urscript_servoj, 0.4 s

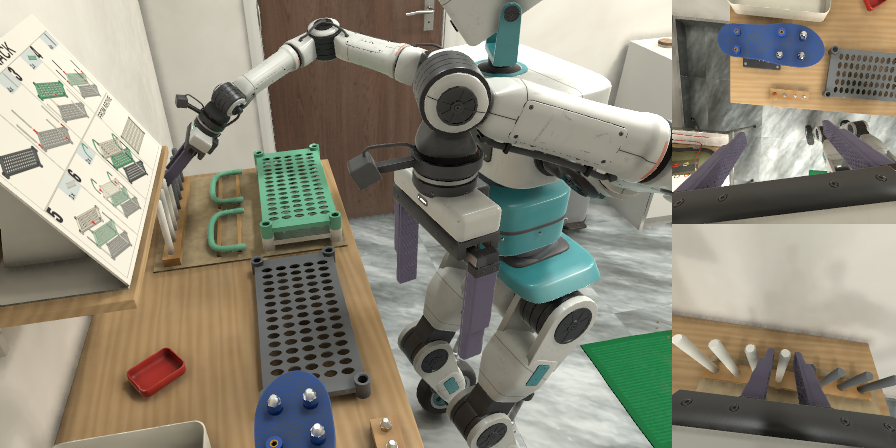R joints 108 60 -122 85 -116 41 54, 670 -462 146, 69 -16 -71, -23 -97 0, 32. L joints 141 57 -118 83 -66 109 -157, 439 400 345, 0 0 -100, 0 -100 0, 128. Torso joints 338. Base. Camera 709 802 786, -29 -78 -56, -92 39 -5
servoj([1.8818, 1.0559, -2.1228, 1.4763, -2.0189, 0.7218, 0.9418]) # right
rq_move(190) # right
servoj([2.4548, 0.9999, -2.0575, 1.4457, -1.1572, 1.9042, -2.7391]) # left
rq_move(0) # left
set_torso([0.338])
set_base([0.000, 0.000, 0.0000])

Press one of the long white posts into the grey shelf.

servoj([1.8555, 1.0025, -2.1575, 1.3966, -1.9956, 0.6590, 0.9410]) # right
servoj([2.4546, 0.9994, -2.0573, 1.4442, -1.1567, 1.9048, -2.7398]) # left
set_base([0.000, 0.000, 0.0002])
